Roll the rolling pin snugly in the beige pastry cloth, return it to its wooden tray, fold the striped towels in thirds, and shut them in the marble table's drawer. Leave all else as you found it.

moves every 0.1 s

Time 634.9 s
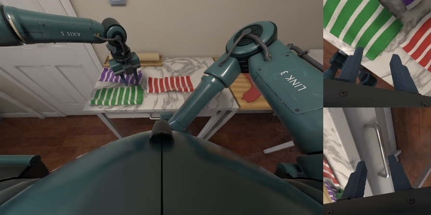C554 R504621320499574568501568426035e550534316 L462590352499600509587496550044e404518304 E500554

R497524504512500500500
R497524504512500501500
R497523503511500501500
R498514502507500500500
R499505500
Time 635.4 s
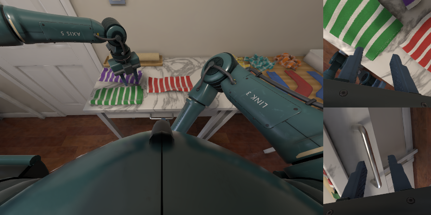C554 R502633322499557582501582443035e540548314 L462590352500600509587496550044e404517304 E500554

hold
R500500500
hold
hold
R500500505500500500497
R500500510501500500495
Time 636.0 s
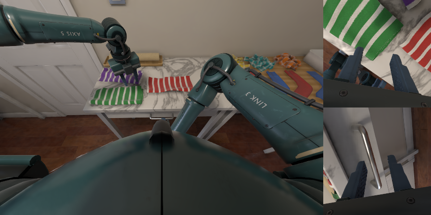C554 R502633323499557582501582443030e540548314 L462590352500600509587496550044e404517304 E500554

R500500512
R500500512501500500500
R499503511
R499506511
R500507510
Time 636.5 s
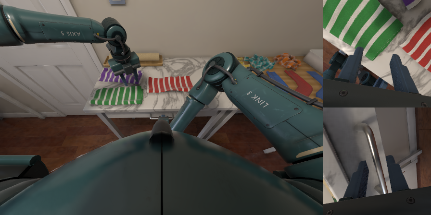C554 R502635330499556583501583444030e541547314 L462590352500600509587496550044e404517304 E500554

R500507510
R500508510
R499507510e505506500
R500504507
hold
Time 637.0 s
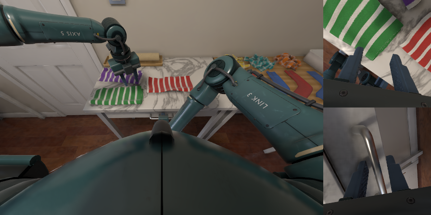C554 R502638334499556583501583444030e543550314 L462590352500600509587496550044e404517304 E500554

hold
hold
R500501501500500500470
hold
R500500500
hold
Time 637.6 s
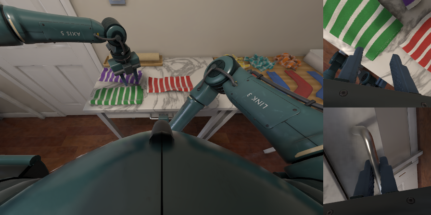C554 R502638334499556583502583444011e543550314 L462590352500600509587496550044e404517304 E500554

hold
R500500499500500501500
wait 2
R500500496499500501500
R500500493498500501500
R500500489497500501500
R500500487496500501500
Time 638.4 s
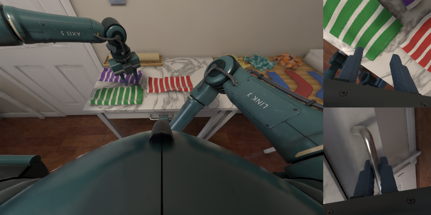C554 R502638332499557582502582443011e543549314 L462590352500600509587496550044e404517304 E500554

R500500487
R501500486496500501500
R501500483493500501500
R501500480490500501500
R501501478488500501500
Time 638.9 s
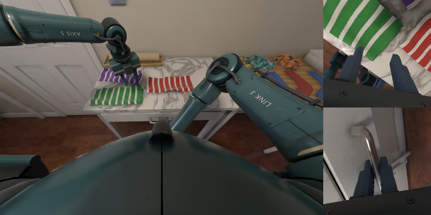C555 R502639326499566575502575434011e545548314 L462590352500600509587496550044e404517304 E500554

R501500478487500501500
R501500478487500501500
R501500479489501501500
R501500484493501501500
hold
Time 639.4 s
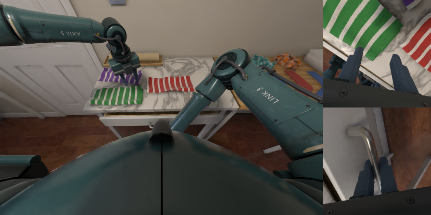C554 R502639319499577564502564423011e548546315 L462590352500600509587496550044e404517304 E500554

R501499495498500501500
hold
hold
R501500487494501501500
R501500477488501501500
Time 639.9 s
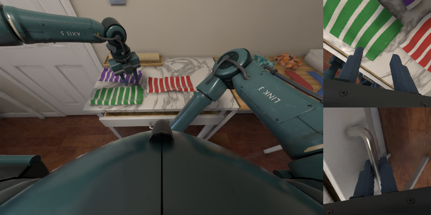C554 R502639318499579562502562421011e549546315 L462590352500600509587496550044e404517304 E500554

R501500472485500501500e506493501
R501500472486500501500
R501500472486501501500
R501500471485501501500
R501500472485501501500
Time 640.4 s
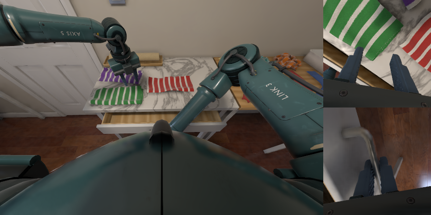C554 R502640305500592539503539408011e551543316 L462590352500600509587496550044e404517304 E500554

R502500472485501501500
R502500473487501501500
R502500475490501501500
R502500475491501501500
R502500475491501501500
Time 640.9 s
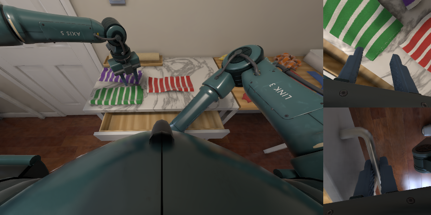C554 R502640294500597523503523403011e554544316 L462590352500600509587496550044e404517304 E500554

R502500475491501500500e501502500
R502500476491501500500e501502500
R502500476491501500500e502503500
R502500475491501500500e504505500
R502500475491501500500e502506499
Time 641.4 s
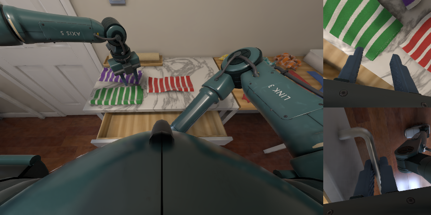C554 R503640284500599510503510401011e554545316 L462590352500600509587496550044e404518304 E500554

R502500476491501500500e502506499
R502500483e503504500
Re503503500
hold
hold
R502500495498501501519
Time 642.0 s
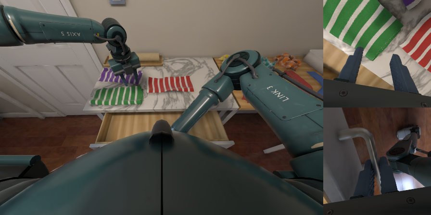C554 R503640280501600505503505400011e554547316 L462590352500600509587496550044e404518304 E500554

hold
R501500497
hold
hold
hold
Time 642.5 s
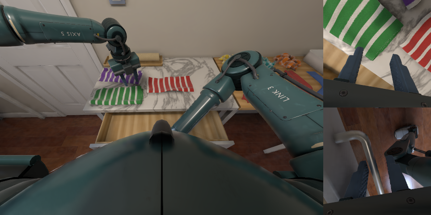C554 R503640279500600503502503400030e555547316 L462590352500600509587496550044e404518304 E500554

hold
hold
R501484502
R502468503
R502460503e507468502
R502461504e507468501 Le500501500
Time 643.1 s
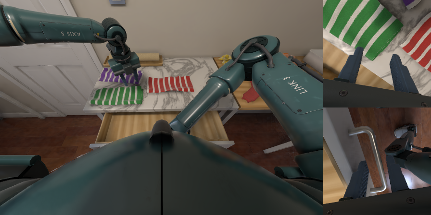C554 R503627280499600504502504400030e558539316 L462590352499600509587496550044e404517304 E500554

R503464506 L501500501
R505468509500499499500 L502501502
R508474515500493499500 L504502504500502500500
R511480521500486499503 L506502506500504500500
R513486526500482500500 L508503507500505500500
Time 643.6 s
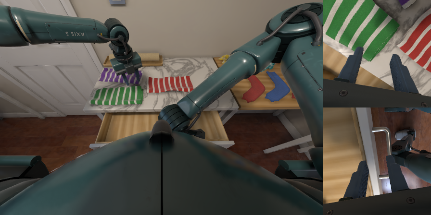C554 R508613288500600504515504401033e567525315 L464591354500600509588496546044e406518305 E500554

R514489529500482500504 L509503508500505501500
R515490530500482499500 L509503508500505501500
R515490529500481499500e523486491 L508503509500505500497
R515490529501481499500e522488491 L508503509500505500500
R515490529501482499500e521492491 L508503508500505500500
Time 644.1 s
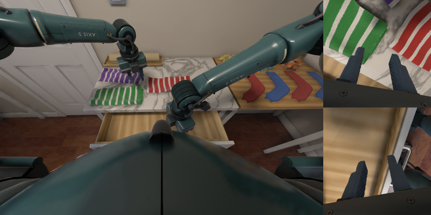C554 R516607303500600505547504412034e580518310 L469592359500600509592497538041e411520308 E500554

R515491530500482499500e521494491 L509504508500505500500
R515491530500481500503e519494490 L509504509500505500500
R515490530500481500500 L508503509500505501500
R515490530501481499504 L508503508500505501500
R513491531501482499500 L509504508500505500500
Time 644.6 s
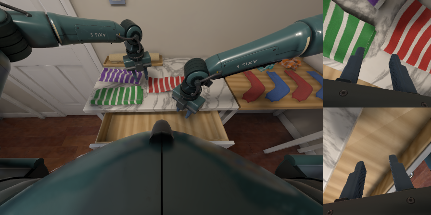C554 R524602319500600505574503432038e590515305 L473594363500600508596498529041e417522311 E500554

R512492533501482499500 L509504509500505500500
R511494535501483499500 L510503509501505500500
R510497538501484499500 L510504509501505500500
R508499540501485499500 L510504509500505500500
R506499542501485500500e493505505 L510504509500505501500
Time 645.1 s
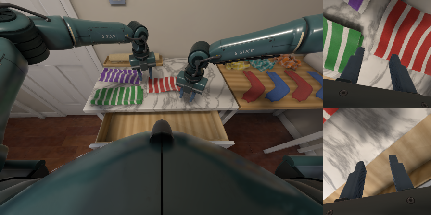C554 R530600339501600506590502456038e593518305 L478596368500600508598498520041e423525314 E500554

R506500542501485500500 L511504509500505501500
R506500542501485499500 L511505509500505501497
R506500542501485499500 L510504509500505500500
R506500542502485499500 L510504509500505500500
R506500542502485499500 L510504509501505500500
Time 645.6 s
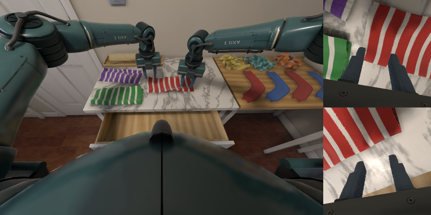C554 R533600361500600508598501482038e587522309 L484598373500600508599499511038e432528316 E500554

R506500542502485499500 L511505509501505501500
R506502538501485499500 L510506508500505501500
R505504533501486499500 L509508507500505500500
R503509524 L506512505
R501514515501497500500 L503515503
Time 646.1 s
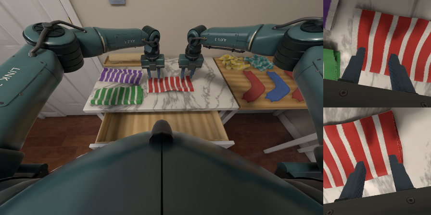C554 R536602378500600508600500503038e578529313 L488603376500600509600500504038e439532317 E500554

R501519507 L501519501
R501519502 L501520501
R500513500 L501513500
hold
L499500500
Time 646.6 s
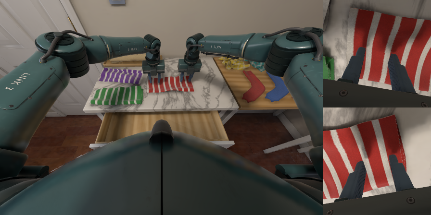C554 R536609379500600509600500503038e576534314 L488609377500600509600500504038e441537317 E500554

hold
hold
hold
R499504501 L499504500
R498509501 L498508501
R498511501500499500500 L498511501
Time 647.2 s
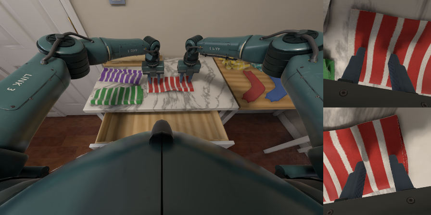C554 R536611379500600509600500503038e575535314 L488611377500600509600500504038e441538317 E500554

R499510502e495501500 L499511501
R499508501e496502501 L500508500
R499506501e498503500 L500505500
R500505500 L500504500500499500500
R500504500 L500504500
